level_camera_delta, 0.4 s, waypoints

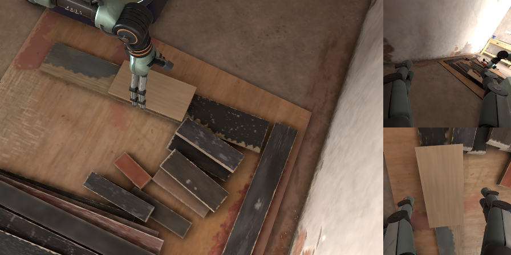R -79 962 473, 10 99 -11, -40 -6 -91, 126, tips 0 -75 146, 12 73 147, -12 73 147. L 237 808 1008, 22 7 -97, -92 -32 -23, 126, tips 0 75 145, 12 -74 147, -12 -74 147. Camera 1085, 3 94 33, 100 -3 0

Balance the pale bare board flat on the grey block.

R494457488487501471500t500500500i500501499m500500500 L500500500500500500500
